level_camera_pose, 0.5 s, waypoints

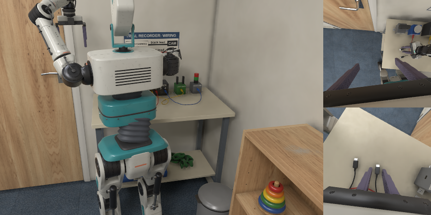R -258 673 1580, -21 97 -15, -55 1 83, 36. L -512 280 1497, 0 100 0, 90 0 43, 128. Base. Camera 701, 1 41 91, 100 -2 0
R436668645479597485445501583036 L372570624500600500590500543128 B500500500

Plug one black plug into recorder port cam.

R436671645479597486445500583000
